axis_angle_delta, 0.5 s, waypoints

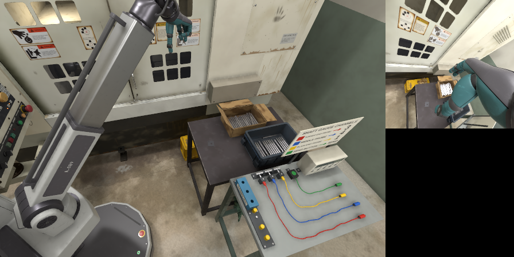R 719 -179 688, 4 -2 -100, 100 5 4, 90, tips 15 -5 122, 24 99 120, 6 100 123, -9 32 79, -19 32 71. Base. Camera 102 -569 1020, 58 29 -76, 48 -88 3

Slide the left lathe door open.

position: 0.9 8.3 -4.5; rotation: -0.23 -0.56 0.79 27.7; gripper: 5.3; thumb: 0.0 1.8 0.0; index: 0.0 -1.9 0.2; middle: 0.0 -2.2 0.0; ring: 0.0 0.0 -0.1; little: 0.0 0.0 0.0
